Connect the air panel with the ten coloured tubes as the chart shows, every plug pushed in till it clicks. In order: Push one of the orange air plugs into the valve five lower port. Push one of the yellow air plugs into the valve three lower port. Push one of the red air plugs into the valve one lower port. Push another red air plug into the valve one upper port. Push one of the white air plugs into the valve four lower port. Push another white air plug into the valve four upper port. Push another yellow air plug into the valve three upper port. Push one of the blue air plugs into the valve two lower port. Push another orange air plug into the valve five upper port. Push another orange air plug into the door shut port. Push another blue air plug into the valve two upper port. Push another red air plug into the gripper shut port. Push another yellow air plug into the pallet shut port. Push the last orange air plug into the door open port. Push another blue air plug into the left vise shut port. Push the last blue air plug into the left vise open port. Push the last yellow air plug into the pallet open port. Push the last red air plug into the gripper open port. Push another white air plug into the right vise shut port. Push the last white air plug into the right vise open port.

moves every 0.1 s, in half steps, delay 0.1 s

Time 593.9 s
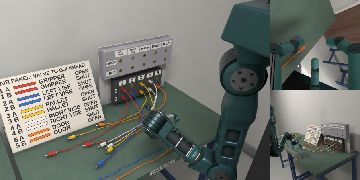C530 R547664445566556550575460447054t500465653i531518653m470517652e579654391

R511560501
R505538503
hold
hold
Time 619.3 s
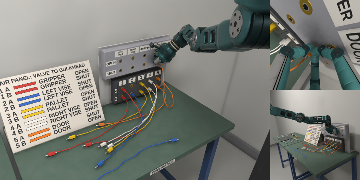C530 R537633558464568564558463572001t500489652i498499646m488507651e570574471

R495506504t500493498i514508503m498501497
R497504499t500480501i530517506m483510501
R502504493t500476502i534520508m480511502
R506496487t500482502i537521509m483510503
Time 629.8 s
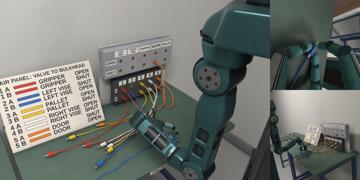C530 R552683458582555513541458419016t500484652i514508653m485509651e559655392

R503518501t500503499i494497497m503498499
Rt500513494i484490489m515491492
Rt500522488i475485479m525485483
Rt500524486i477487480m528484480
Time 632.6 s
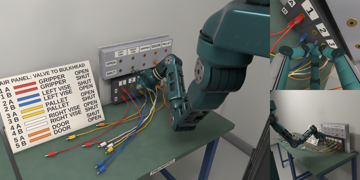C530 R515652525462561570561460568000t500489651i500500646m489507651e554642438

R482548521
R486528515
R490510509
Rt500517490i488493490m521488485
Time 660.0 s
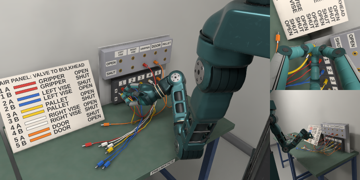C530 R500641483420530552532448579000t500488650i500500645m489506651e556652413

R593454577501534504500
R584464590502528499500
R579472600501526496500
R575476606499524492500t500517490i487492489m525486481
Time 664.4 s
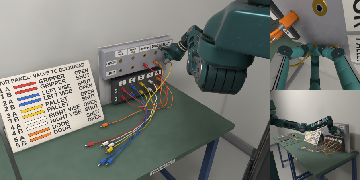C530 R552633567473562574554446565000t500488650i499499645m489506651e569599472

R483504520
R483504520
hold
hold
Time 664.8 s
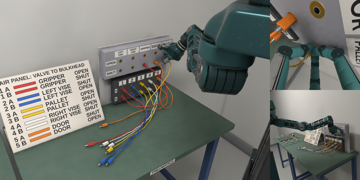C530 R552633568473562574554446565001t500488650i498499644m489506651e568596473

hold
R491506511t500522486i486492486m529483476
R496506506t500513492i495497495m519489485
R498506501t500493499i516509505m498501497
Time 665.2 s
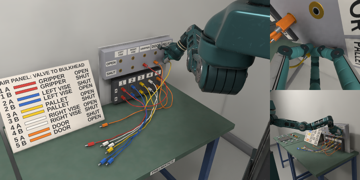C530 R552633568473561574554446565002t500488650i497498644m490506651e568597473

R501506497t500479502i531518508m482510501
R503504491t500477503i535520509m481511502
R506496485t500483502i537521509m483510503
R515484474t500495500i535520506m492504501
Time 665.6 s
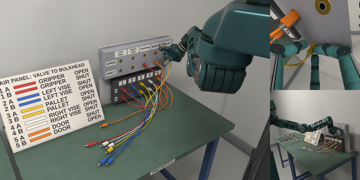C530 R553634567473561574554446565029t500470652i510505646m477513651e569602471

R524476458501500502500i530517503
R526472439505504509500t500501500i520512501
R521476422513508519500i501500501
R504482410523514532500i488493500
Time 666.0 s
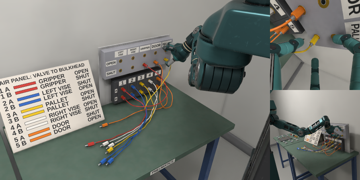C530 R557629558472559576556446563065t500465652i545526652m469518652e572612466

R490490411529516539500i485492500
R482496426527514537500
R483496447520510529500i495497500
R491498471511506515500
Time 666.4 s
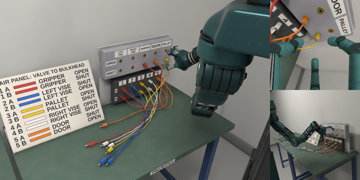C530 R556626542469537588574451546056t500465652i533519653m469518652e573634447

R499500490504502505500
hold
hold
hold
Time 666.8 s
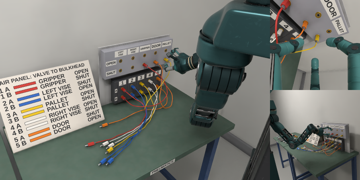C530 R555625538469530590579455542054t500465652i531518653m469518652e572638442

R497500499
R497500499
R497500497
R497500499
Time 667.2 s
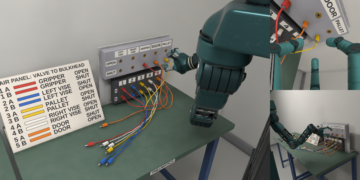C530 R555626538469530590579455542054t500465652i531518653m469518652e572638442

hold
hold
hold
R500496500
R500486500e500486500
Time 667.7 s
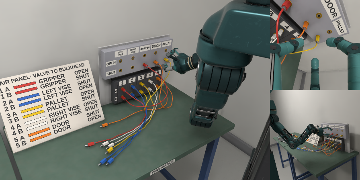C530 R554626538469530590579455542054t500465652i531518653m469518652e572638441

R500472500e499472498
R500458500e500460500
R499450498e501456504
R499448498e501456504
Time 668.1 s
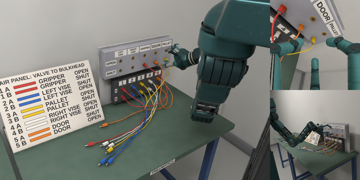C530 R554619538469530590579455542054t500465652i531518653m469518652e572633442

R500454500e501458502
R500462500e501460497
R500460500e501458497
R500458500e499458498
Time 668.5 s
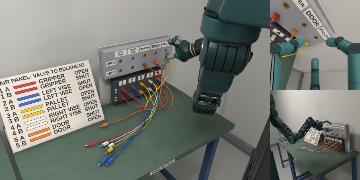C530 R554609538469530590579455542054t500465652i531518653m469518652e572624442

R500456500e500458500
R500458500e500458500
R500458500e500458500
R500460500e499458498
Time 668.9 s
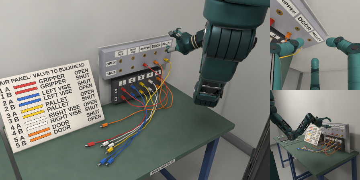C530 R554600538469530590579455542054t500465652i531518653m469518652e572615442

R500466500e500460494
R500478500e500470494
hold
hold
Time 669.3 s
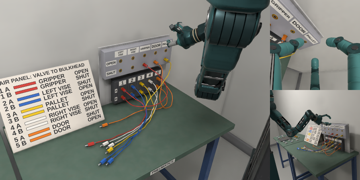C530 R554594538469530590579455542054t500465652i531518653m469518652e572607441

hold
R500498500
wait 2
R497500499
B500500499
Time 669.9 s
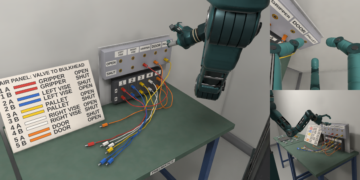C530 R555594538469530590579455542054t500465652i531518653m469518652e572607441

R497500499 B500500498
R497498499500498500500 B501500497
B501500496
R497498499 B501500495
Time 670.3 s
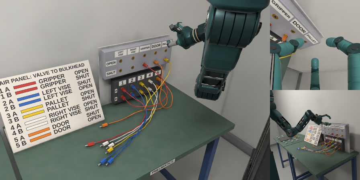C530 R555594538469530590578455542054t500465652i531518653m469518652e572607441

R495500497 B500500494
R492500496500498500500 B501500494
R491500497 B501500494
R489500497500498500500 B501500493
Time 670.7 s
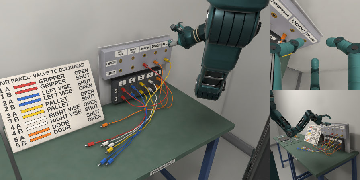C530 R556594538470530590579455542054t500465652i531518653m469518652e572607441

R487500498500498500500 B501500492
R489500497500496500500 B502500491
R488500496 B502500490
R486500496500496500500 B501500490
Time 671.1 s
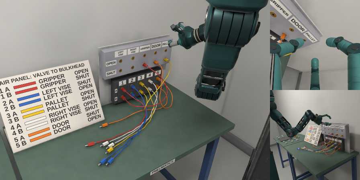C530 R556594538470530590579455541054t500465652i531518653m469518652e572607442

R482500495500496500500 B501500489
R481498494500496500500 B502500488
R481498494500496500500 B502500487
R479500494500496500500 B502500487
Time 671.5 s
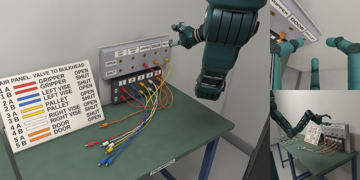C530 R557594538471530591579455541054t500465652i531518653m469518652e572608442

R477500495500494500500 B502500487
R475500495500494500500 B502500486
R475500494500494500500 B502500485
R477500493500494500500 B503500484
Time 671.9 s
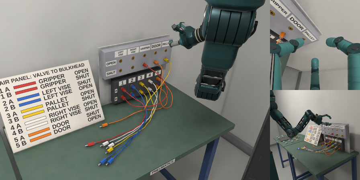C530 R558594538471530591579455541054t500465652i531518653m469518652e572608443

R474500492500494500500 B503500484
R470500493500494500500 B503500484
R470500493500494500500 B502500483
R470500493500494500500 B503500482
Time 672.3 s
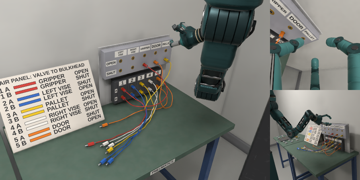C530 R558594538471530591579455540054t500465652i531518653m469518652e572609443

R470500491501494502500 B503500481
R470500491500492500500 B503500481
R466500492500492500500 B503500481
R463498491500492500500 B503500480
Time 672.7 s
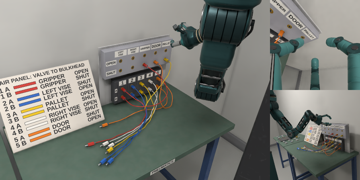C530 R559594538472530591580455540054t500465652i531518653m469518652e572609443

R463498491500492500500 B503500479
R465500490500492500500 B503500479
R463500491500492500500 B503500479
R461500492500492500500 B503500478
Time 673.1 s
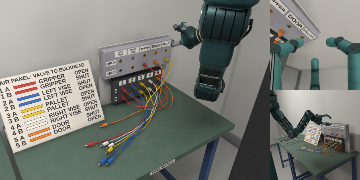C530 R560594538472530591580455539054t500465652i531518653m469518652e572610444

R461500490500490500500 B504500477
R461500490500490500500 B504500477
R459500490500490500500 B504500477
R457500491500492500500 B503500477
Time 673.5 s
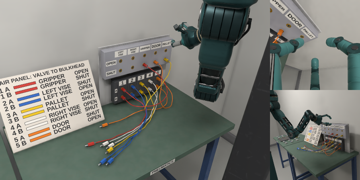C530 R560594538472530591580455539054t500465652i531518653m469518652e572611445

R458500488500492500500 B504500477
R458500488500490500500 B504500476
R456500489500490500500 B504500475
R457500491500490500500 B503500475
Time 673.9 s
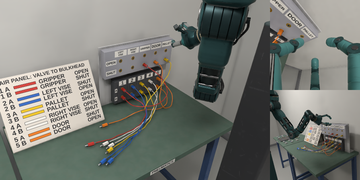C530 R560594538473530591580455539054t500465652i531518653m469518652e572612445

R457500491500490500500 B504500475
R455500490501490502500 B504500475
R454500488501490502500 B504500475
R452500488500490500500 B504500474
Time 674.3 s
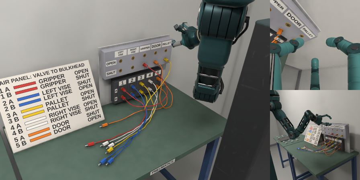C530 R561594538473530592581455538054t500465652i531518653m469518652e572612446

R454498488500490500500 B504500474
R455500490500488500500 B504500474
R452500488500488500500 B504500474
R452500488500490500500 B504500474
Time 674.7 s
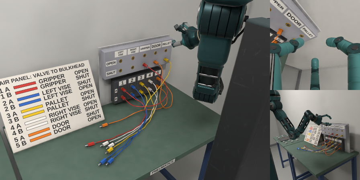C530 R561594538473530591580455539054t500465652i531518653m469518652e573613447

R452500488500490500500 B504500474
R452500488500488500500 B504500474
R452500488500488500500 B504500473
R453500490500490500500 B504500473
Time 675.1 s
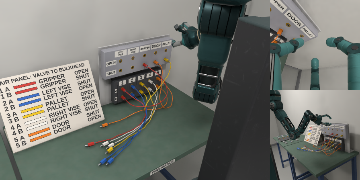C530 R561594538473530591580455539054t500465652i531518653m469518652e573614447

R453500490500490500500 B504500473
R450498489500490500500 B504500474
R450500489500488500500 B504500474
R450500489500488500500 B505500474
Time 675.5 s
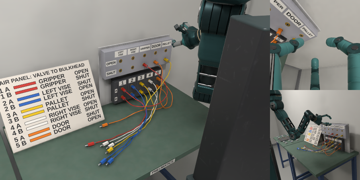C530 R561594538474530592581455538054t500465652i531518653m469518652e573615448

R452500488500488500500 B505500473
R452500488500490500500 B504500474
R452500488500490500500 B504500474
R452500488500490500500 B504500474
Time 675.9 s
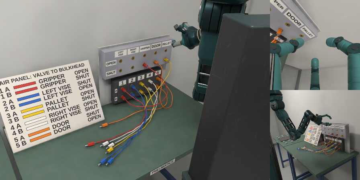C530 R561594538474530592580454538054t500465652i531518653m469518652e573616449

R452500488500488500500 B504500474
R453500490500488500500 B504500475
R452500488500490500500 B504500475
R453500490500490500500 B504500475
